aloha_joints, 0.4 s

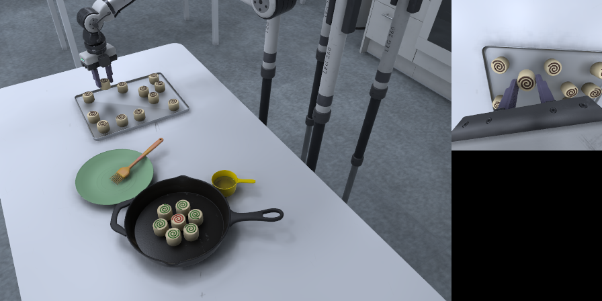R joints 76 95 -110 86 -83 70 -98, 702 -331 826, 1 1 -100, -97 -26 -1, 36. Torso joints 666. Base. Camera 921 905 1590, -37 -63 -68, -87 50 0
[1.331, 1.658, -1.922, 1.498, -1.447, 1.217, -1.704, 0.33, 0.666, 0.000, 0.000, 0.000]

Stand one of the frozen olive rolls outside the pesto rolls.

[1.244, 1.707, -1.872, 1.678, -1.459, 1.255, -1.597, 0.33, 0.666, 0.000, 0.000, 0.000]
